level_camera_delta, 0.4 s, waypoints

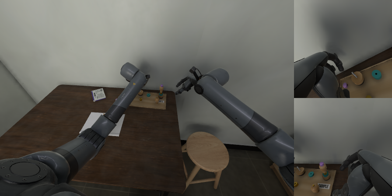R 180 410 541, -61 78 14, 32 8 94, 31, tips 17 13 124, 26 79 125, 6 44 75, -13 40 67. L -69 470 636, 4 100 8, 9 7 -99, 28, tips 17 -15 108, 27 -77 109, 6 -44 75, -13 -40 66. Base. Head 21 41. Camera 552, 0 66 75, 100 0 0

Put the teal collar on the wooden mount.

R500500500500500500501t500500500i500500500m500500500r500500499 L523508501502550507501t500500500i500501500m500500500r500500499 B500500500 E501500
